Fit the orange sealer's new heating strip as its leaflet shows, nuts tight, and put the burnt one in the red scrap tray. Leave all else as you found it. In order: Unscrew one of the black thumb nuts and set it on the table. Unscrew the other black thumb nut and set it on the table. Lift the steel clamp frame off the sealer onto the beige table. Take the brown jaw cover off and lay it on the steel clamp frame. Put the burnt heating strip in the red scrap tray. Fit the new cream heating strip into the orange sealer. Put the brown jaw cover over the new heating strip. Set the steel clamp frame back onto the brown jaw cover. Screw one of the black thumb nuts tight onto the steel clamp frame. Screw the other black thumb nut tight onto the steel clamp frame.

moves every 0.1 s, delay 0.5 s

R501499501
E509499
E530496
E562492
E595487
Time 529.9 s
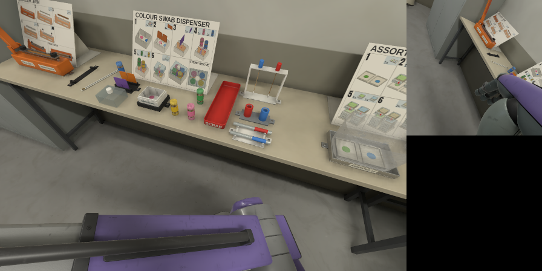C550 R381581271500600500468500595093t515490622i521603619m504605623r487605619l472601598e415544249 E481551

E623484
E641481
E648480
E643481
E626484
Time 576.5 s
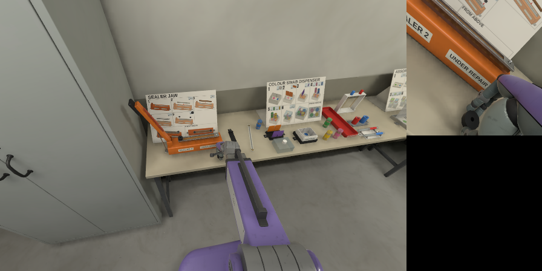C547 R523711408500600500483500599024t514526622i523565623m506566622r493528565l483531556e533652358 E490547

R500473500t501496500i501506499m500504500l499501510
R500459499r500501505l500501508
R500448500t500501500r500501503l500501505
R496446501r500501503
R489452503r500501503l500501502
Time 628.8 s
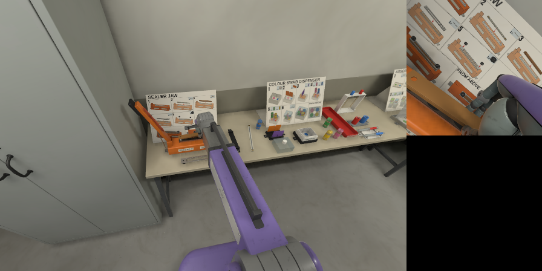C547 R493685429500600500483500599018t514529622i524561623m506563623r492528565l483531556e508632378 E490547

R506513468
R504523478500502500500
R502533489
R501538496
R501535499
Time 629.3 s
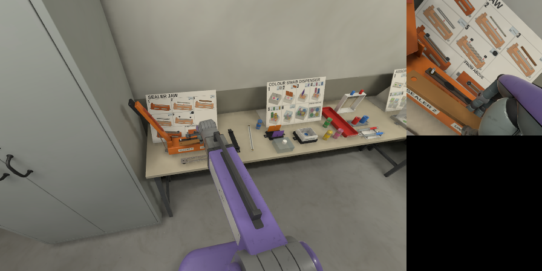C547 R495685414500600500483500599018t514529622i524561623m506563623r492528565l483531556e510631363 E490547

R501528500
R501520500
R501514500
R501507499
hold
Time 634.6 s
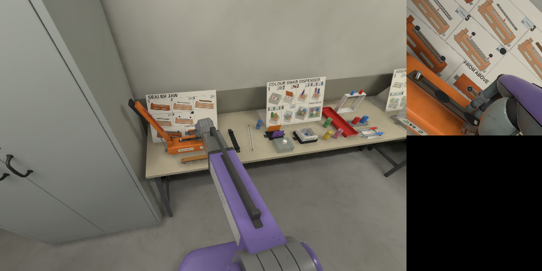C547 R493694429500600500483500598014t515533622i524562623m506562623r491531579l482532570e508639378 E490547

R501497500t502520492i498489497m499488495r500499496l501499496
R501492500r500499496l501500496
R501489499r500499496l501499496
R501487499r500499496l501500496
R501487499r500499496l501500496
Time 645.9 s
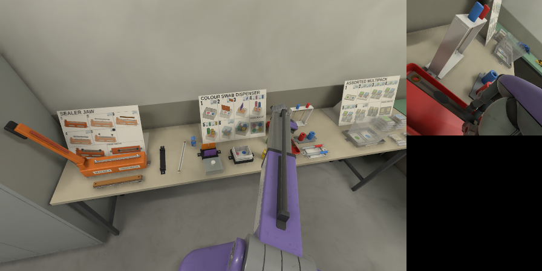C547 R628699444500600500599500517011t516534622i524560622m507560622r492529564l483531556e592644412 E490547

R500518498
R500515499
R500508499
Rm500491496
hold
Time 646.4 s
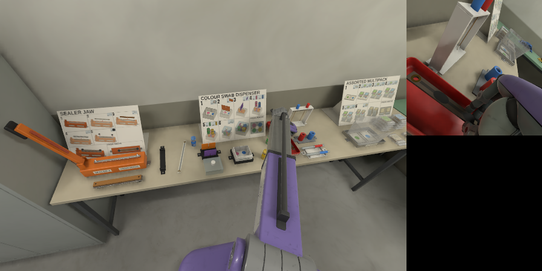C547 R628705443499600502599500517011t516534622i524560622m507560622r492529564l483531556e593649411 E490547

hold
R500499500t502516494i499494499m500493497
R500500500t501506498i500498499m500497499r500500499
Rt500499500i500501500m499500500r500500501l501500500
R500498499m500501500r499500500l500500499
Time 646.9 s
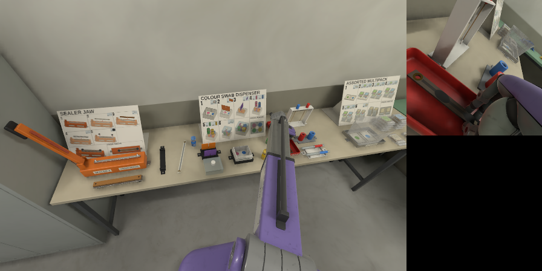C547 R628710443499600503599500517011t516534622i524560622m505560623r492529564l483531556e593654410 E490547

Ri500501500r500500499l499500500
R500497499t500500499i500501500m500501499r500500499l500500501
R500497499t500498500i500503501m500503500l500500501
R499495499t500495500i500506501m500505500r500500503l500500502
R500488498t500496500i499505500r500499505l500500508
R500480497t500498500i499503500r499502509l500500507
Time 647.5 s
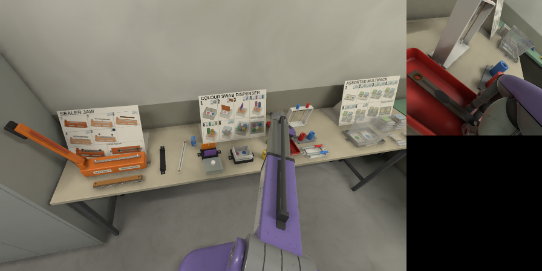C547 R628710443499600503599500517014t515532622i524561623m505561623r492529565l484531556e593654410 E490547

R501469496i499500500m501501500r499502507l500501510
R500460496t500501500r499501504l499501505
R500457495r500501503l499501505
R501458495r500501503
R501466496
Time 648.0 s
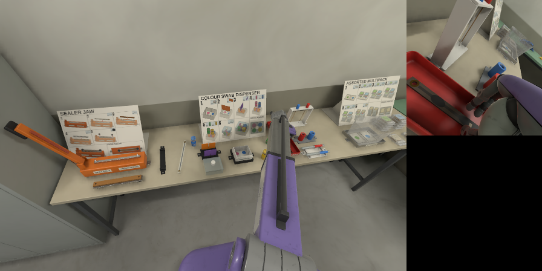C547 R628707443499600503599500517023t515528622i524566623m505566623r492528568l483531560e593653410 E490547

R501475497r500501502l500501502
R500486498l500501503
hold
hold
hold
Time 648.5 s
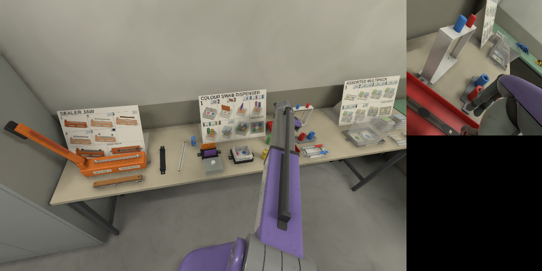C547 R629689441499600503599500517023t515529622i523566623m506567623r492531576l482532568e593637408 E490547

hold
Rt499499500i500502500m500499499
Rt499491502i499511500m499492496
Rt499478503i497525499m499482486
Rt500467501i495532497m499477475
Rt500469498i495527495m500479471
Rt501480497i495515496m500488481
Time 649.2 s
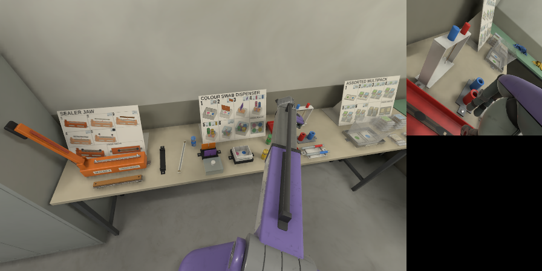C547 R629684441499600503599500517023t515529622i523566623m506567623r492531578l481532571e593632407 E490547

Rm501494491
Ri498502499m501497493
Rm501498495
R495498499500501500500t500503500i500497501
R485497498499502500500t500507500i500493502
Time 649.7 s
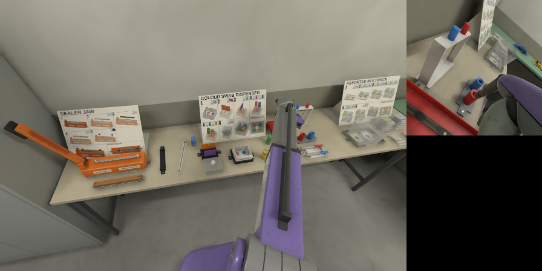C547 R629684441499600503599500517060t515495623i518600620m505541596r492531578l481532571e593632407 E490547

R472495497499504500500t500510500i500490503
R461493495499505500500t499511500i499490502
R453491494499507500500t500510497i499492499
R449491494499507500500t500511489i500491493
R447491495499508500500t500510487i500491488
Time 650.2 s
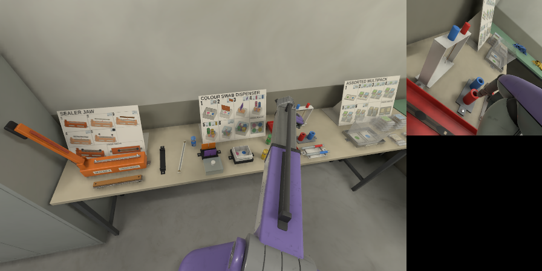C547 R628684441499600503599500516062t515492622i516602619m506536587r492532578l481532571e593632407 E490547

R446491494499508500500t500509488i501490485
R448491494499507501500t501509492i501490489
R451492494499507501500t502510494i502490494
R458493495499506501500t502510496i502490498l501500500
R468495497499505500500t501510498i501495500
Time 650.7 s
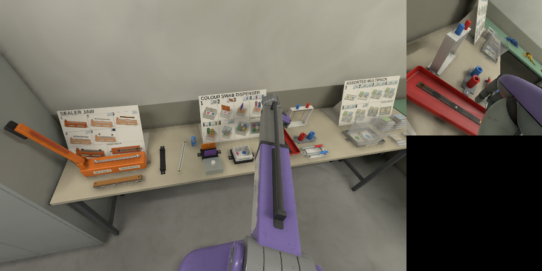C547 R607681439500600501600500506038t515509616i515587618m506536587r492532578l481532571e576629408 E490547

R480496498t500504499i500495500
Rt500503500i500496500
hold
Rt500501500
Rt500499500
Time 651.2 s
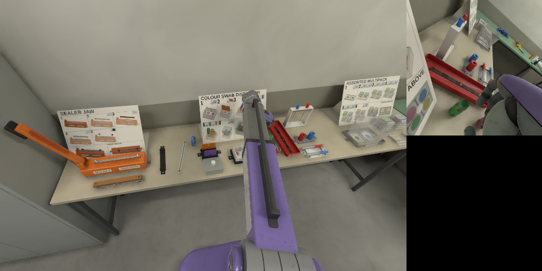C547 R584677436500600500600500494016t517523604i517571605m506536587r492532578l482532571e555626409 E490547

R500499499t500503498i501495498m500499498r500499498l501500499
Rt500501500i500499500m499500500r500500499l500500501
Rt500503499i500497499m500500499l500500499 B500502500
Rt500500501i499502501m500501501l500500501 B499508500
B497517500
B496526500
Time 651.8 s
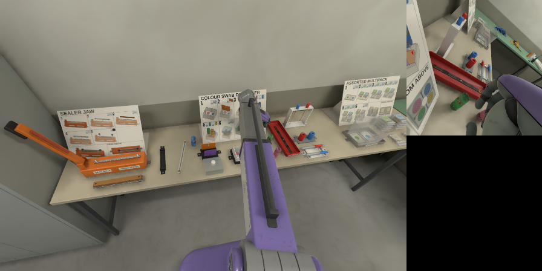C547 R580677436500600500600500493009t517527604i518567605m506536587r492532578l482532570e550625409 E490547

Ri500501500 B494534500
B493542500
B492549499
B492555499
B491561500
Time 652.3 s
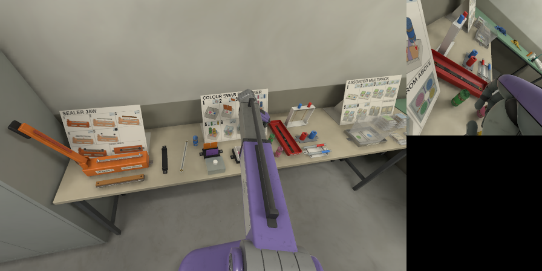C547 R580677436500600500600500493007t517529604i518566605m506536587r492532578l482532570e551625409 E490547

B490564500
B489567500
B489569499
B489570499
B489570500
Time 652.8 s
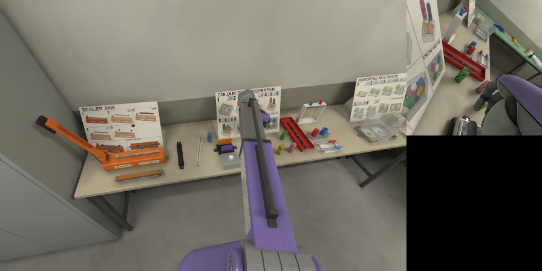C547 R580677436500600500600500493007t517529604i518566605m506536587r492532578l482532570e553625410 E490547

B489568500
B489565500
B490561500
B491556500
B493550499
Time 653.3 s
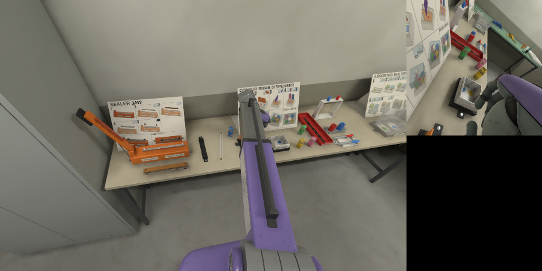C547 R580677436500600500600500493007t517529604i518566605m506536587r492532578l482532570e554625410 E490547

B494543499
B494536500
B495528500
B497519500
B499510500
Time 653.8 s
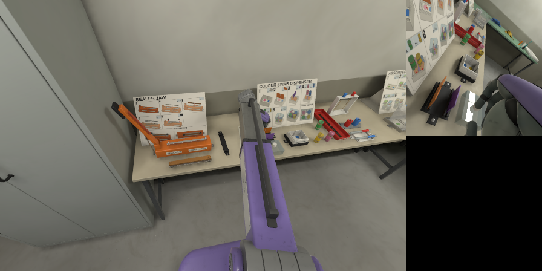C547 R580677436500600500600500493007t517529604i518566605m506536587r492532578l482532570e553625410 E490547

hold
hold
hold
hold
R499509505
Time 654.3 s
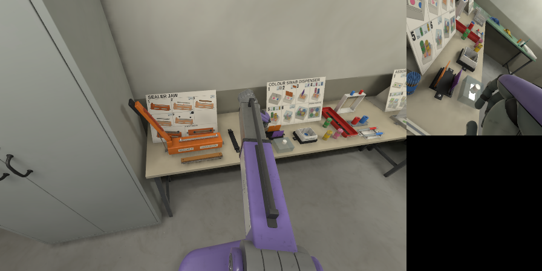C547 R581677436500600500600500493007t517529604i518566605m506536587r492532578l482532570e551625410 E490547

R498521513
R497536522
R496544526
R496549525
R496549522
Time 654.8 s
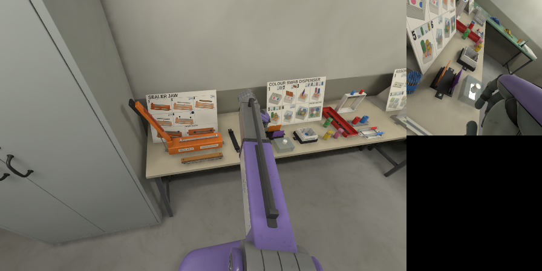C547 R580677436500600500600500493007t517529604i518566605m506536587r492532578l482532570e550625409 E490547

R498542513
R499531505
R500516500
hold
hold
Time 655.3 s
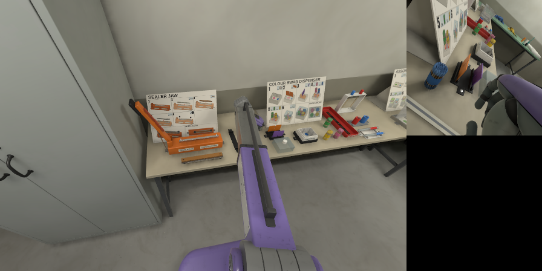C547 R578697447500600499600500493007t517529604i518566605m506536587r492532578l482532570e549640419 E490547

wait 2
R500507499
R500515499
R500519499500501500500
R501516499
R501512499
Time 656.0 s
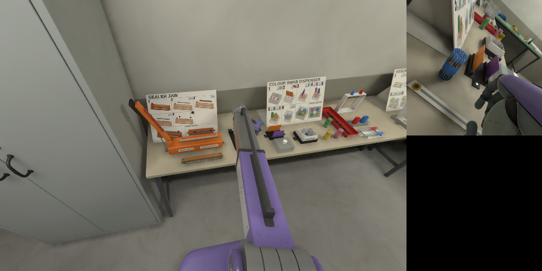C547 R578707450500600500600500493007t517529604i518566605m506536587r492532578l482532570e548652423 E490547

R501509500
R500505499
hold
hold
hold
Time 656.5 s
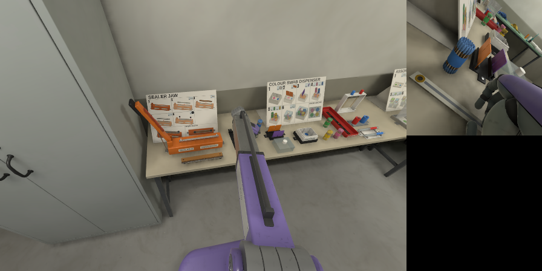C547 R578715449500600500600500492007t517529604i518566605m506536587r492532578l482532570e548658424 E490547

Rt500504500i500498501
Rt500505500i500496500
hold
Rt500503500i500496500
Ri500496500
Ri500496500
Rt500498499i500500501
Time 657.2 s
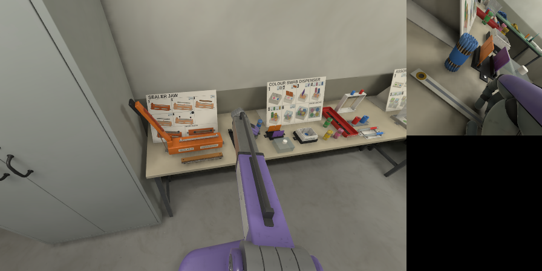C547 R578716450500600500600500492007t517529604i518566604m506536587r492532578l482532570e548660424 E490547

R500501500t500501498i500498499m500499498r500499498l501500499
Rt501502498m500498496r500499496l502499496
Rt501504498i501496498m500498496
R500500499m500498496r500499496l502499496
Rt500503499m500498496r500499496l501499496
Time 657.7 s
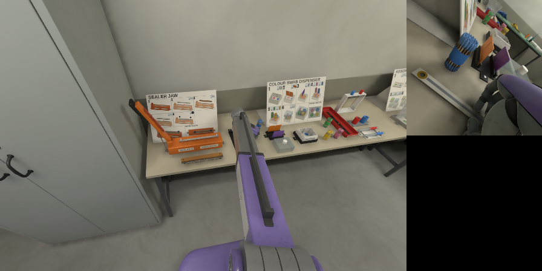C547 R578716450500600500600500492000t517534604i519560604m506536587r492532578l482532570e548660424 E490547

Rm500498496r500499496l501499496
Rm500499496r500499496l501500497
Rm500499496r500499496l501500497
R500499499
R501496499m500499496r500499496
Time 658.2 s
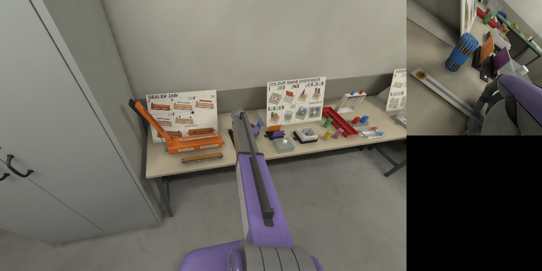C547 R578716450500600500600500492000t518535603i519560603m506534583r492531574l483531566e548660424 E490547

R501493499m500500497r500500496l500501499
R501490499
R500489499m500501498
R500488499
R500487499r499500497l501500500
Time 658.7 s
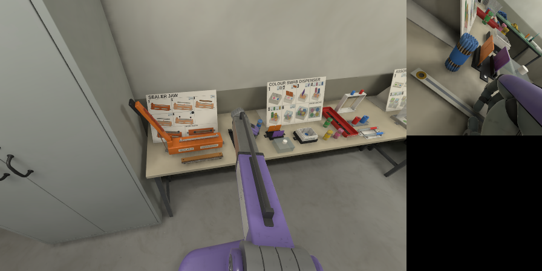C547 R578716450500600500600500492000t518535604i519560604m507532577r492529569l483530561e548660424 E490547

R500482499
R500475499
R501462496
R502451492
R502446482
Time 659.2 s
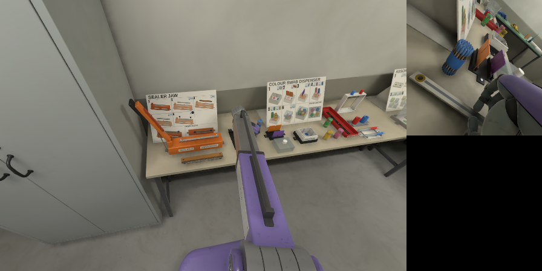C547 R578712450500600500600500492000t518535604i519560604m507533573r492529567l483531559e548656424 E490547

R500449476500498500500
R493460475500492500500
R485472478500485500500
R476486482500476500500
R471494486500469500500
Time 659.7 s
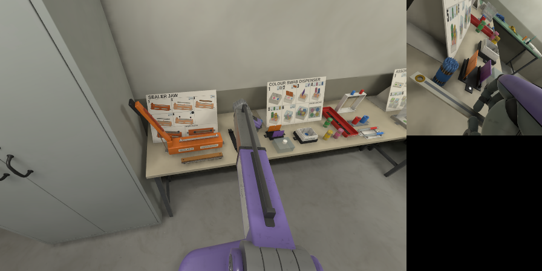C547 R578698448500600500600500492000t518535604i519560604m507533573r492529566l483531558e548643422 E490547

R466500487500465500500
R463502487500464501500
R462502487500464501500
R461502488500464501500
R459501489501464501500
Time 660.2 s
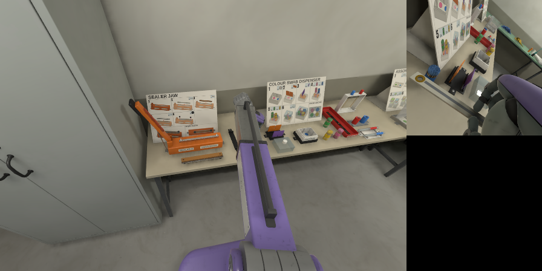C547 R573681438500600500599500511000t518535604i519560604m507533573r492529566l483531558e545628406 E490547

R456501491501465501500
R450501493500468501500
R443501494500471501500
R439500496500474501500
R439500497500476501500
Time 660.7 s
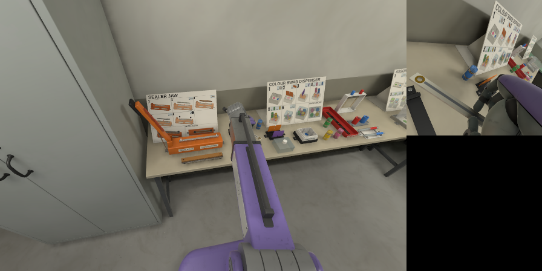C547 R555681432500600499576501565000t518535604i519560604m507533573r492529566l483531558e537629387 E490547

R437499499500476501500
R438499499500476501500
R440499499500477501500
R443500499500478501500
R454503499500482502500
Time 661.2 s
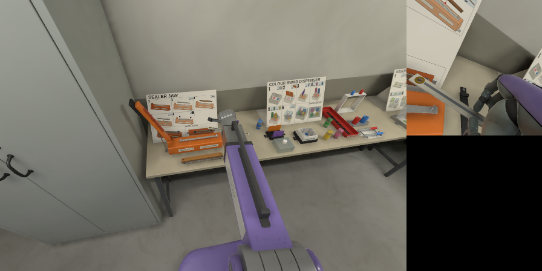C547 R530682429500600500534500594000t518535604i519560604m507533573r492529566l483531558e527629377 E490547

R467506499499487502500
R482513499499493501500
R493518500500497501500
R499514500
hold
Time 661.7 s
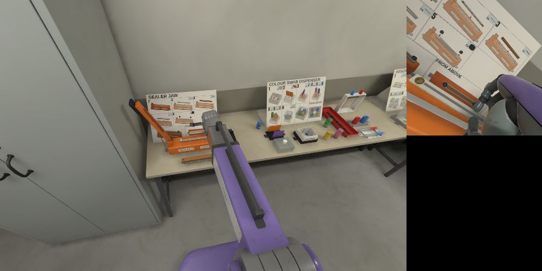C547 R501682429501600500495500600000t518535604i519560604m507533573r492529566l483531558e511629377 E490547

hold
hold
hold
hold
R501499500
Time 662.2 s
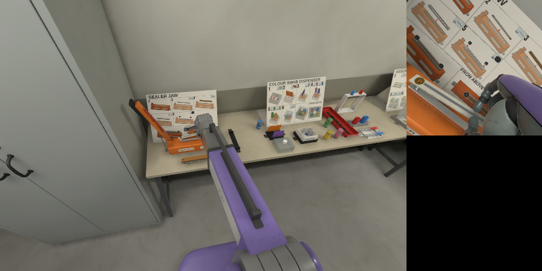C547 R492688429500600500482500598000t518535604i519560604m507533573r492529566l483531558e507634378 E490547

hold
hold
hold
Rt499503497i500496499l501500502
hold
hold
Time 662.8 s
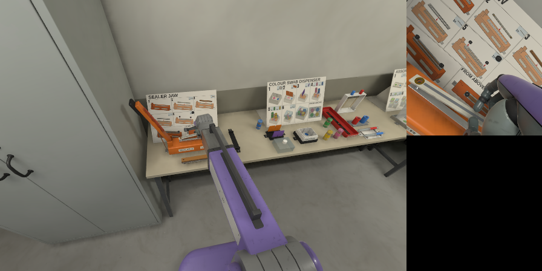C547 R492688429500600500482500598000t518535604i519560604m507533573r492529566l483531558e507634378 E490547

Rt500502498
Ri501495497
Rt500501499
hold
hold
hold
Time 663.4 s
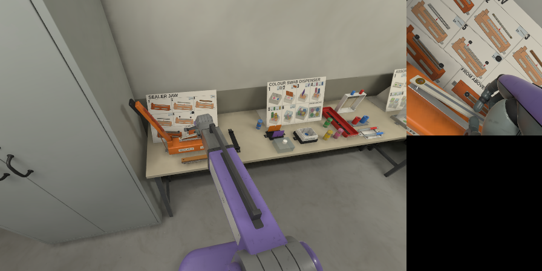C547 R492688429500600500482500598000t517536603i518561605m507533573r492529566l483531559e507634378 E490547

R502500499499500503500
R502500499499500506500
R503501499499500508500
R503501498499501509500
R502501498498501509500
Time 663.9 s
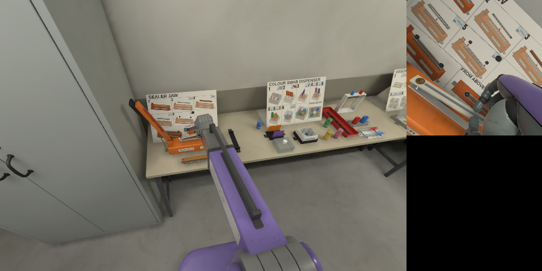C547 R492688429500600500482500598000t518536603i519560605m507533573r492529566l483531559e507634378 E490547

R502501499498500507500
R502500499499500504500
hold
hold
hold
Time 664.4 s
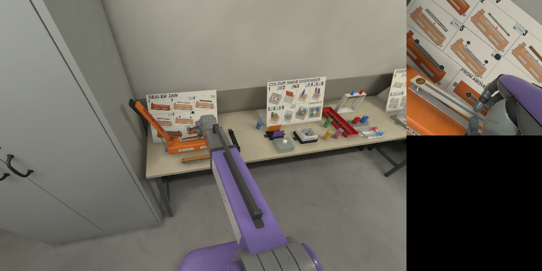C547 R492689429490600498483500598000t518536603i519560605m507533573r492529566l483531559e511635378 E490547

hold
R500504500
R500509500500499501500
R500512500
R501512499
R500511499
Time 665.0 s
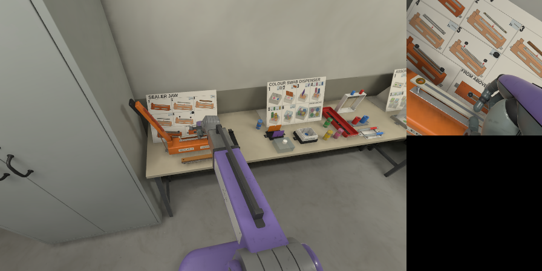C547 R492689428484599496483501599000t518536603i519560605m507533573r492529566l483531559e513636379 E490547

R500510499
R501506499
hold
R501500500l500500502
Ri501497498
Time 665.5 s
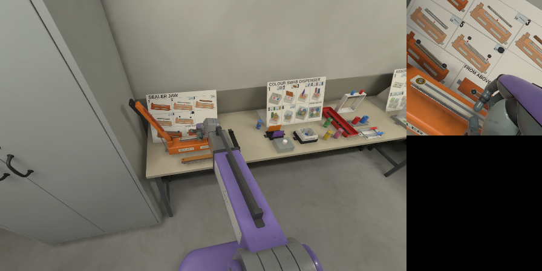C547 R492694428483598496482501598000t518536603i519560605m507533573r492529566l483531559e514640379 E490547

hold
Rt500501499i500499499r500500499l501500500
R501500499t499500500i499500500r500500501l501500499
Rt500499500i500501501r500500501
Ri500501501r499500500
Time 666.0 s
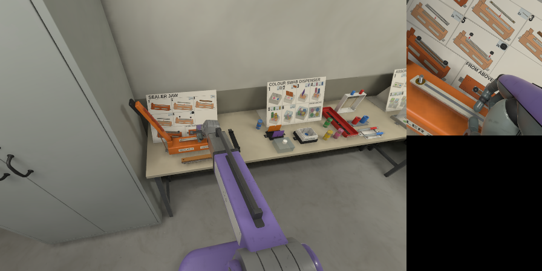C547 R492696428483598496482501598000t518535604i519560604m507533573r492529566l482530559e514642379 E490547

R500499500t500498500i500502501r500500499
Rt500498500r500500499
R500498499t500495501i499507501m500500501r500500501l500500501
R501496499t500492501i499508501m500500506r500500504l501500504
R501490499501500497500t500492501i499508501m500500508r500500506l500501508
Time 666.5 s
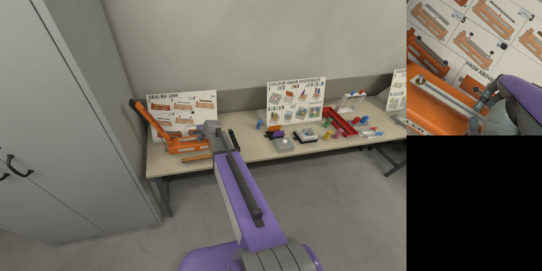C547 R492696428483598496482501598000t518535604i519560604m507533573r492529566l482530558e514642379 E490547

R500481499502500492500i499504500m500503510r500500506l500501506
R499474499503500489500t499498499m500503508r500500505l500501504
R499472499503500488500m500503506r500501503l500501502
R499478499502500491500r500501503l500501502
R499488499501500495500r499502504l500501505
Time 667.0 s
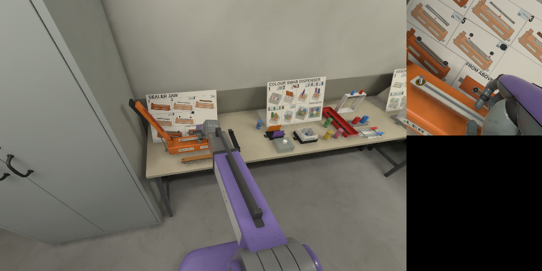C547 R492696428483599496482501598007t518528605i518568605m507533576r492529568l482530560e514642379 E490547

R501496500
hold
hold
hold
Rt501498504i500504505m499502504
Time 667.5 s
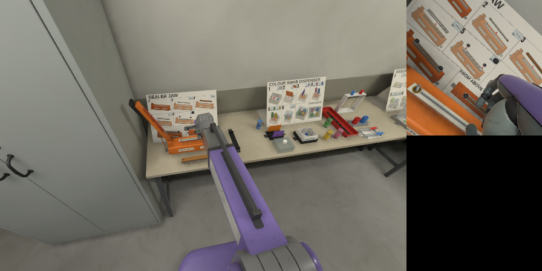C547 R491685428499600500482500598013t517525604i517570605m507536586r492530575l482532566e507632377 E490547

Rt502489512i498514513m498512520
Rt501478517i503525514m498538534
Rt499470514i506527509m500556532
Rt498475507i507519502m501552518
Rt498485501m502537504
Rt498494500i502504499m501518499
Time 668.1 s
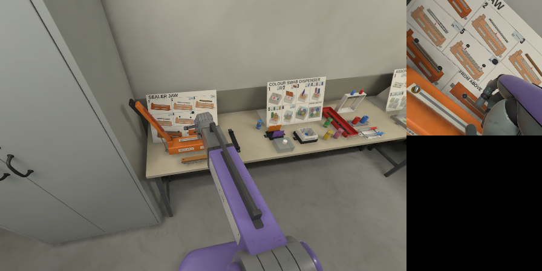C547 R492685428500600500482500598016t517524606i517572608m506537588r491531578l482532570e507632377 E490547

hold
R501499498t499503500i501500500m500498500
R503500490t500507500i500495501m500492500
R505500482t500510500i500492502m500489500
R506500477t500511500i500491503m500489500
